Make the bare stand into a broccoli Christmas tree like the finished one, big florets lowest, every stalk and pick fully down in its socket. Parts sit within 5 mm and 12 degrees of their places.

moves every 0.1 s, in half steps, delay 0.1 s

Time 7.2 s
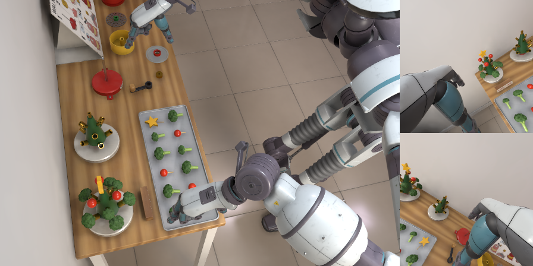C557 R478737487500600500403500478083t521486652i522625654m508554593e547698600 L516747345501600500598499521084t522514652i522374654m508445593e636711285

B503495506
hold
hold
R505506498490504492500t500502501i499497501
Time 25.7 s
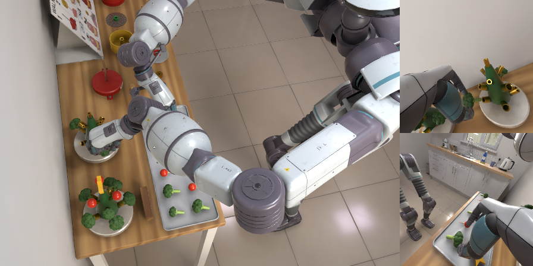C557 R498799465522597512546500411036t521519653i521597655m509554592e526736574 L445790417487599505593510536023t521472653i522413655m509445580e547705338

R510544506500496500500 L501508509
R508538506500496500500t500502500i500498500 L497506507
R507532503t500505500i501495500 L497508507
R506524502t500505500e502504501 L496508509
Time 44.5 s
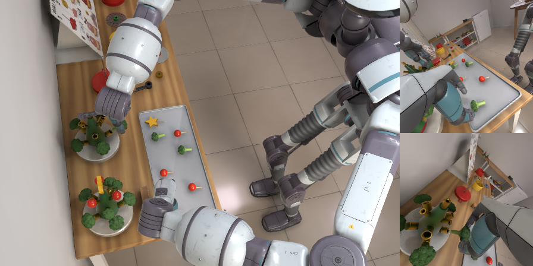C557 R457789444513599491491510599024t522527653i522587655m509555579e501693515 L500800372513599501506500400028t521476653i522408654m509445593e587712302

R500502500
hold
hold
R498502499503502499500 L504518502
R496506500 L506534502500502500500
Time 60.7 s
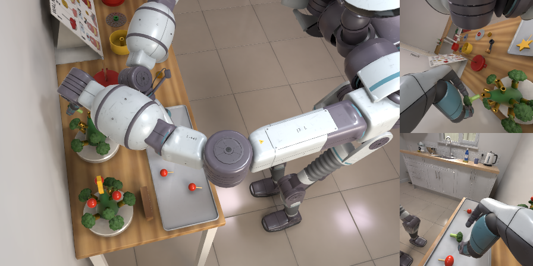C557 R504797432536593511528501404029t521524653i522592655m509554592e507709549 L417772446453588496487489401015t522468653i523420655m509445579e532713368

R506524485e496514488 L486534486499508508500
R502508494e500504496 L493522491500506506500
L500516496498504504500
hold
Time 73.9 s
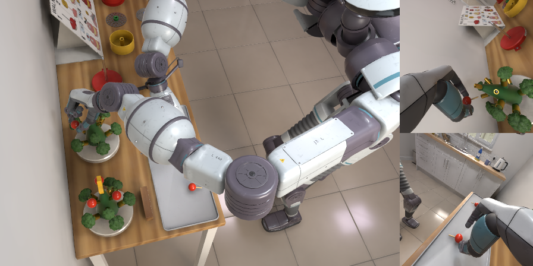C557 R504801449510599504539500408024t522527653i522589655m508554593e516709569 L424770429457586472565508425011t522465653i524423654m509444578e542702345

R506538500499498502500t500501500i501497500 L502506505
R506532500t500504500i501494500 L504508506
R504526502i501494500 L507510505
R502518501t500504500i501494500 L507512505e499500502
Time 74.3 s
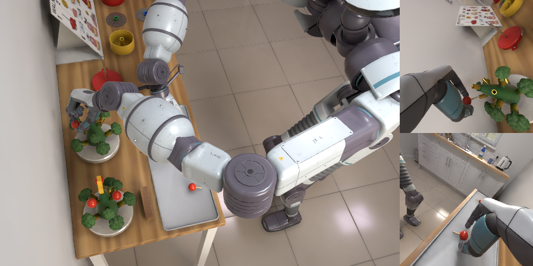C557 R506809449510599505541500409022t522528653i523586655m508554593e516713567 L424771430457586471564506424011t522465653i524423654m509444578e542702345

R499510502t499504500i500494500 L504510506
Rt499504500i500494500
Rt500504500i500494500 L502504501
R500500500t500501500i500498500
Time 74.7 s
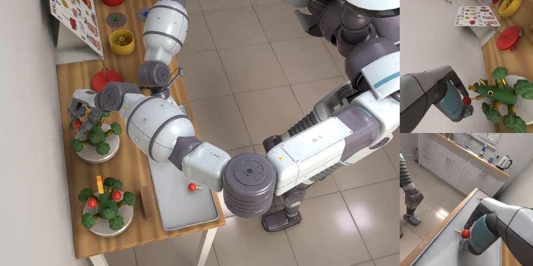C557 R506812449510599504540500409013t521533653i523579655m508554593e516714567 L425773431457586471564506424011t522465653i524423654m509444578e542703346

Rt501504499i501495498m500500499 L500500500
Rt501508498i501492497m500499496
Rt501510498i501491497
Rt501509498i501492498m500500496
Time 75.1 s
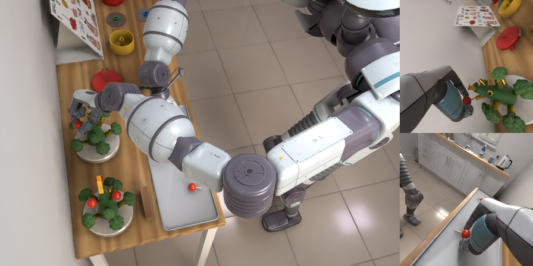C557 R506812449509599505540500409012t521534653i524577655m508554592e516714567 L425773431457586471564506424011t522465653i524423654m509444578e542703346

Rt501510498i501492498m500500496
Rm500500496
Rm500500496
L502502501
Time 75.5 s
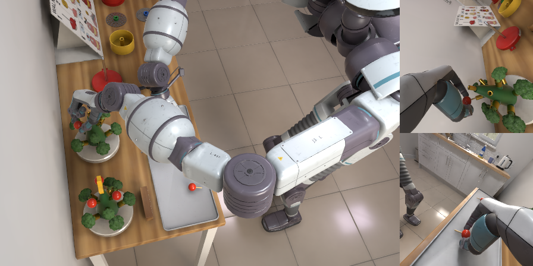C557 R506812449509599505540500409010t521535653i524576654m509554586e516714567 L425773431457586471564506424011t522465653i524423654m509444578e542703346

Rm500500496 L503506503
L506512507t500493498i500505499
Rm500500496 L506510507t500498500i500502500
L503506503t500501500i500499500
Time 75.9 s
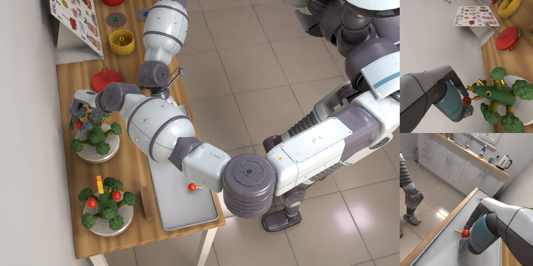C557 R506812449509599504540500409010t521535653i524576654m509554582e516714567 L426774432457586471564506424011t522465653i524423654m509444578e542704346

Rm500501498 L500502500
R500498500 L500502500t500501500
R496492500499506502500 Li500499500
R491484501498514506500 L500498500t501503500i500497500
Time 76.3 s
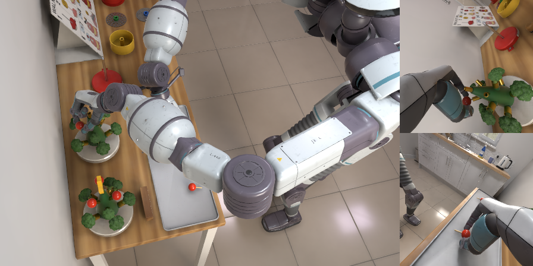C557 R506812449509599505540500409011t521535653i524576654m509555579e516714567 L426775432457586471564506424014t522467653i523421654m509445578e542704346

R482474501497520507500 L502492501501502498500t500505500i499493500m500501504
R472466504496524509500 L504484502502502496500i499493500m500501507
R457458504495528511500e512462524 L507474499504504495500t499502500m500499509
R448452505496532514500e512454524 L510468496506506492500m500500508
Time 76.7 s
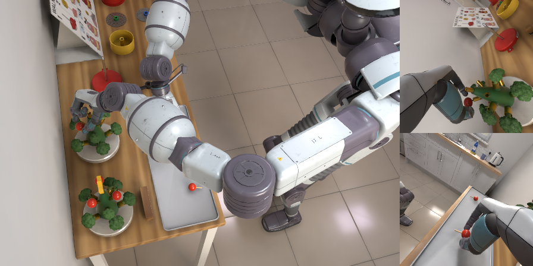C557 R502807449505600502528500404011t521535653i524576654m509555579e518710571 L426774432458586472564506423020t522471653i523415654m509446582e542703346

R435444506498536516500e511448522 L515462489508510486500m500500507
R425438508497538518500e511448520 L524462484512514481500t500501500i500498500m500501505
R414434508499542519500e508448512 L537468474515516478500
R406432507501546520500e505452504 L549480466515518474500
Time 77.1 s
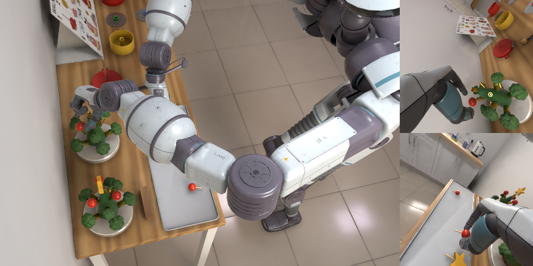C557 R488796450495600500503500400011t521535653i524576654m509555579e520700576 L430767431464591479559505419022t521472653i522413655m509446591e544698342

R402434507502548520500e501462498 L561496458514520471500
R400438506504548521500e495474491 L569508455514520471500
R400442506506548522500e488486482 L576522453514520471500
R403448505506546522500e483492473 L581528451512520470500
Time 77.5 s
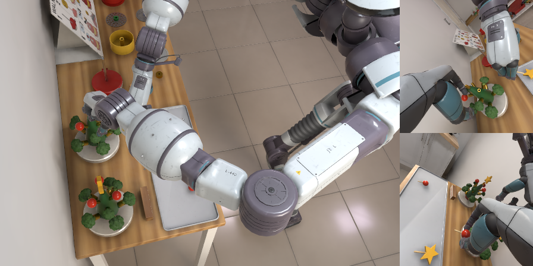C557 R468782452482598505470499405011t521535653i524576654m509555579e520692575 L443765424479598493548504412023t521472653i523411655m509446592e551700332

R408452503509546521500e479492463 L590536449510520470500
R413460501509544519500e472494452 L596542447510520470500
R421466498512542518500e469492444 L600548446509520469500
R429482499513540516500e467498439 L607562445507520466500
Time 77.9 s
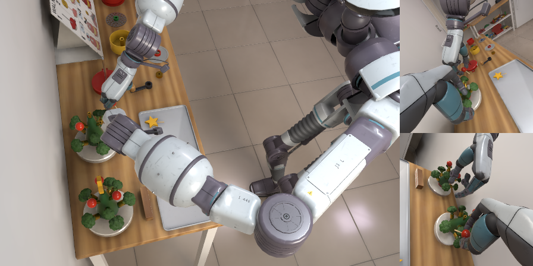C557 R448772453472595517441497419011t521535653i524576654m509555579e516690568 L462771414498600503536503407023t521472653i523411655m509446592e560707322

R434484497512538514500e468494435 L606558447507520466500
R446492495512536512500e469498433 L608566449506522464500
R456496492512534512500e471498429 L605570455504522465500
R467504491513530510500 L602572458503520467500
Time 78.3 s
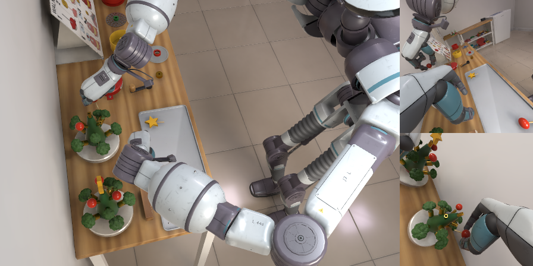C557 R433768453471589534420496440011t521535653i524576654m509555579e509689552 L488785402524597507520502402023t522472653i523411655m509446592e571717314

R478508491512524507500 L594570465501518470500
R490512494509518504500 L583566472500516474500e518530492
R497508497506510502500 L564554481499512480500e512520496
L548538489499508487500
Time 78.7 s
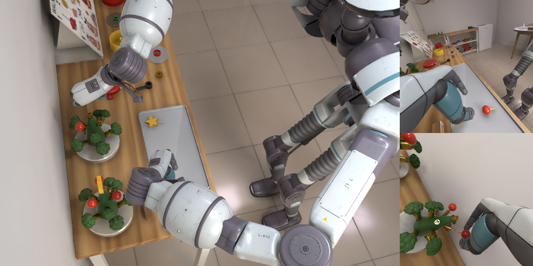C557 R429769452473586543412496453011t521535653i524576654m509555579e506689544 L505797396540591505510501401023t522472653i523411655m509446592e575723312

R502500501 L528522496
hold
L501502498
hold
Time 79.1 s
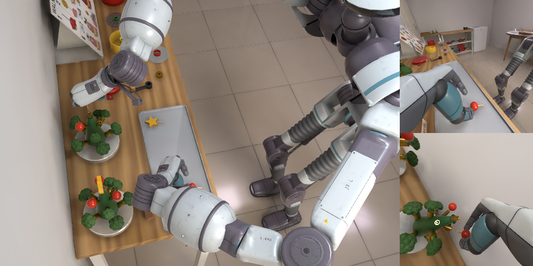C557 R429769452473585545411496454011t521535653i524576654m509555579e506689543 L512802395546589503507500400023t522472653i523411655m509446592e576725311

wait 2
R500500500
hold
L501502498
R500502500 L509516499
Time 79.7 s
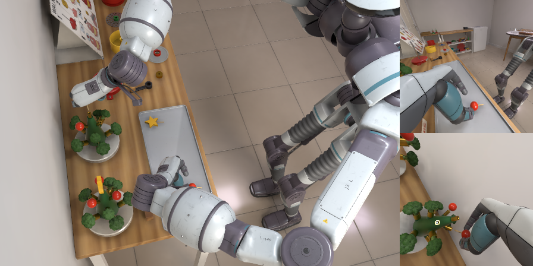C557 R429769452473585545411496454011t521535653i524576654m509555579e506689543 L512802395546589503507500400023t522472653i523411655m509446592e576725312

R501504498 L517530501
R502508496 L521538502
R502508494 L519536501500502500500t500498500i500501500
R500510494 L515530500t500495500i500504500
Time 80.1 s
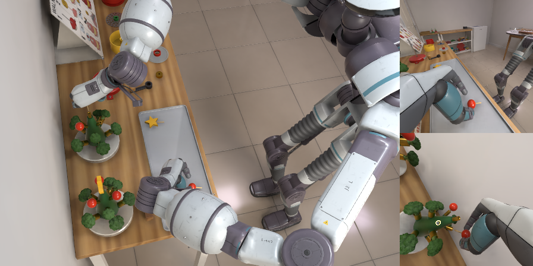C557 R429770451473585545411496454011t521535653i524576654m509555579e505690543 L514807395546589503506500400023t522472653i523411655m509446592e578727311

R500510494 L511522500e503504497
R503512493 L508514501t500496500i500504500e501500498
R503510493 L506508500t499496500i500504500
R500504494 Li500504500
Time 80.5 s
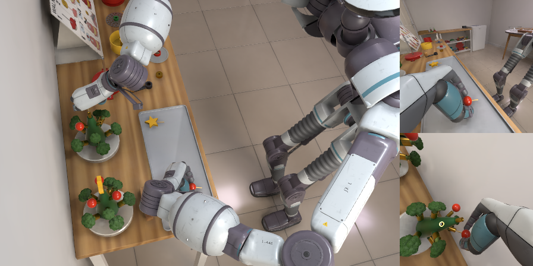C557 R429772450473585545411496454011t521535653i524576654m509555579e505692541 L517812395546589502506500400017t522468653i523415655m509446592e579729311

L500502500t500496500i501504500
R500502500 Lt500496500i500504500
Lt500500499i500501500
Lt500497499i500503499m500500499
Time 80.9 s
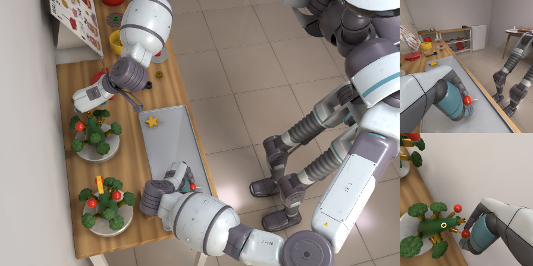C557 R430773449473585545411496454011t521535653i524576654m509555579e505692541 L517812395546589502506500400012t522465653i523419655m509446592e579729311

Lt500493498i501507498m500500496
L500502500t500491498i501508498
Lt500491498m500500496
Lt500492499i501506499m500500496
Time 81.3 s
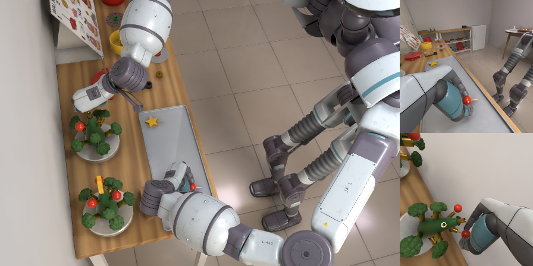C557 R430773449473585545411496454011t521535653i524576654m509555579e505692541 L517812395546589502506500400011t522464653i523420654m509446589e579729311

Lt500492498i501507498m500500496
L500500500500498500500m500500496
R502506496 L500498500502492501500t500491498i501508498m500500496
R501510492t501507498i501495499m500501500 L498494499501484503500t500492499i501506499m500500496
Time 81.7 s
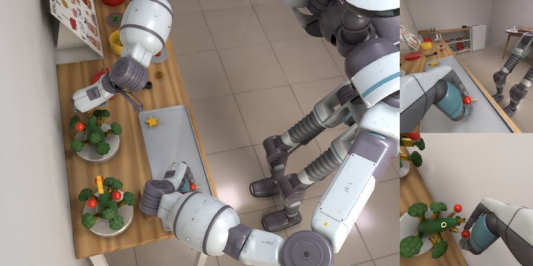C557 R430773449473585545411496454011t521535653i524576654m509555579e505692541 L517812395546589502506500400010t522463653i523421654m509446585e579729311

R502512490t500502500i500498500 L495490502498476506500t500496500i501503500m500500497
R502506494t500499500i500500499m500499500 L489486506495468507500i500503500m500499499
Ri500500499m500499500 L480482511494458508500i500504499m500499501e532476474
Rt500499500i500501500 L475478513494452510500t500495499i500505499e533470473
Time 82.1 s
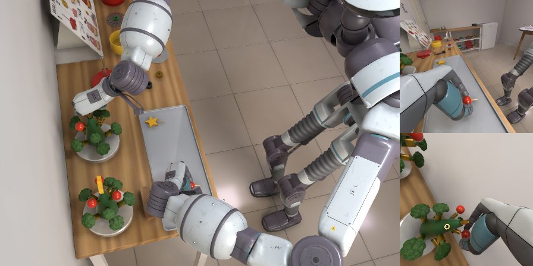C557 R430775448473585545411496454012t521534653i524577655m509555579e504693539 L516811396542590508522498402010t522463653i524420655m509445581e584728307

R500500500 L469476517492448510500t500494498i501506498e527466477
Rt500497500i499503500 L465478522490446509500t500493498i501507498m500500499e518466482
R501492498498498499500t500494500i499508500m500500502 L459474526490444509500t500492498m500500498e505460489
R504486502497494497500t500495500m500500505e505486515 L459474526489444506500t500491498i501508498e496456494
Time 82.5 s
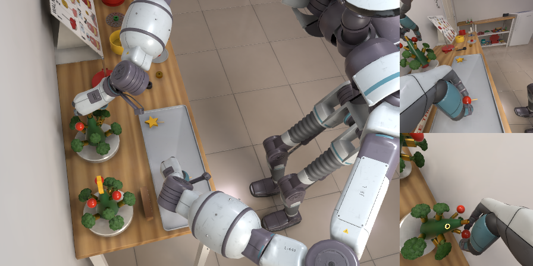C557 R430775448473585545411496454015t521532653i523579655m509555579e504693539 L509806400533593515555494417011t521463653i523421654m509445582e589721303

R506476507493488495500t500498500m500500507 L458472528489446506500m500500498e484454502
R509470510492484494500t501501500m500500508 L457470530489448506500t501491498e479470509
R520472519487478490500t500502500m500500508 L457472530488448504500e478498512
R527470524484472487500t500501500i500501500m500500506 L455472531486446503500
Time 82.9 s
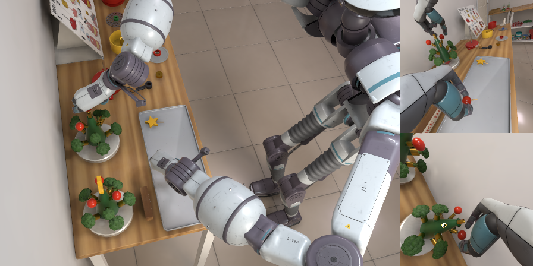C557 R431771449473588539415497448022t521528653i522586655m509554586e506690545 L500801405523595519583491445010t521463653i523421654m509445579e586713303

R539478531479464483500t500496500i499504500m500500503 L452472532487444501500
R551492534479458478500t500494500i499506500m500500502 L449468533487444501500
R562512534478456476500t500494500e546506588 L449470533486444498500
R567528528478456474500 L449468533486444498500
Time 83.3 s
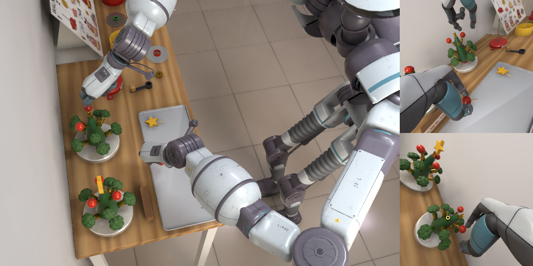C557 R439767453476595522430498429026t521526653i522590655m509554592e514690564 L490795411517597518597487481010t521463653i523421654m509445579e578714308

R570546520482456471500 L448468531484444496500e422484563
R571558516484456470500 L448468531485444494500e418478572
R572568515487456469500 L448468532486446492500e420478579
R574578515487456469500 L449470533489446491500e423484583
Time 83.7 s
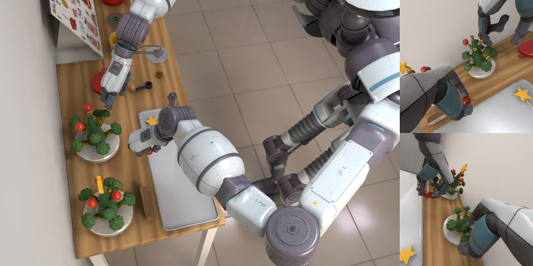C557 R456777457492600503459499409030t521523653i522593655m509554593e521696577 L478788418514598515595483527010t521463653i523421654m509445579e559711324

R571580512490458468500 L448466531489444491500e425482586
R569582511494458467500 L449468529489444489500e430484590
R559568509496462472500 L447464528489446489500e436482592
R549558507497468475500 L450466527492446488500e442484593
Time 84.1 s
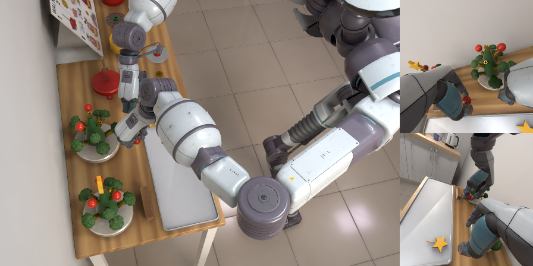C557 R472792460514599498488500401031t521523653i522593655m509554593e522708578 L468781424515598514576479562010t521463653i523421654m509445579e545708341

R538546507499476480500 L453468526493444486500e447488593
R526532504502482486500 L453466526495444487500e453488593
R514518504501490492500 L455468525496446488500e457492593
R506506500 L456468523497446486500e462480592
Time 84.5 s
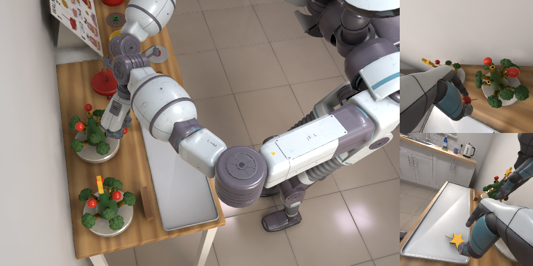C557 R479800462525597501503500400031t521523653i522593655m509554593e521714575 L459776429518597517548476584010t521463653i523421654m509445579e537706355

L462476519499448487500e467462586
L465478518500450489500e473452580
L471480512501456492500e482468564
L480490507501462492500e488494551
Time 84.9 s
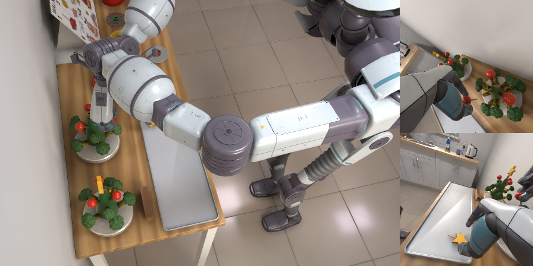C557 R480801462526597501504500400031t521523653i522593655m509554593e520714574 L450770433519595524511474596010t521463653i523421654m509445579e530700373

L488500504500470494500e492502536
L491502501502480496500e492496525
L496500500501490498500e497488512
Lt501494499i501505499
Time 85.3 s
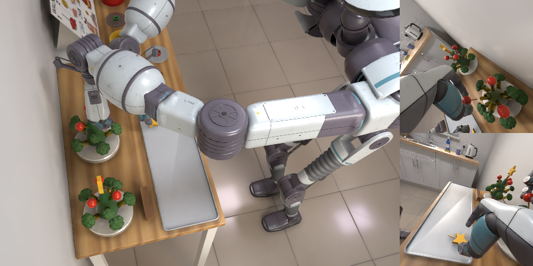C557 R480801462526596501504500400031t521523653i522593655m509554593e520714574 L447769435518594529488473595010t521463653i523421654m509445579e528698381

L500500500500498500500t500497499i500503500m500500501
Lm500500503
hold
Lm500500503
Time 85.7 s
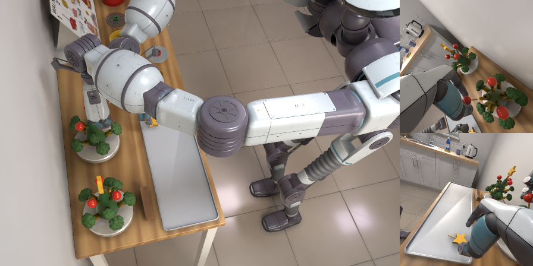C557 R480801462526597501504500400031t521523653i522593655m509554593e520714574 L447769435517594530485473595011t522463653i523420655m509445580e528697382

hold
R500500500
R500502500
R504516500500498500500 L500502500
R509532499 L497504501
